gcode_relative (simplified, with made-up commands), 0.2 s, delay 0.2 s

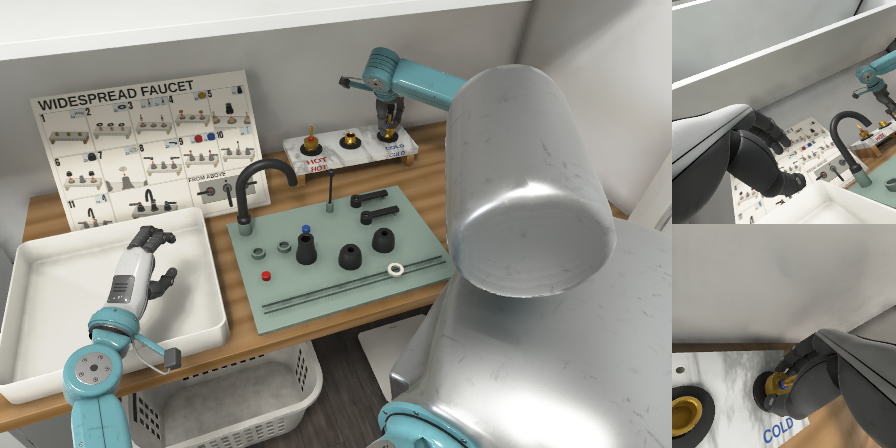R 544 -538 93, 0 0 -100, 9 -100 0, 31, tips 14 24 124, 21 69 126, 3 70 126. L 588 109 148, 35 -78 -52, -37 39 -84, 40, tips 15 -19 124, 21 -75 125, 4 -74 125. Base. Camera 81 375 709, 40 -60 -69, -82 -57 2

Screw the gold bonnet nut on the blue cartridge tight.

T1 G91 G1 X-1.2 Y0.9 Z-0.5 A0.2 B0.0 C24.2 S41.4
T1 M100 (thumb) 0.0 -1.4 0.0
T1 M100 (index) 0.1 4.4 -0.9
T1 M100 (middle) 0.3 3.5 -0.9
T2 G91 G1 X0.0 Y0.0 Z0.0 A0.0 B0.0 C0.0 S40.4
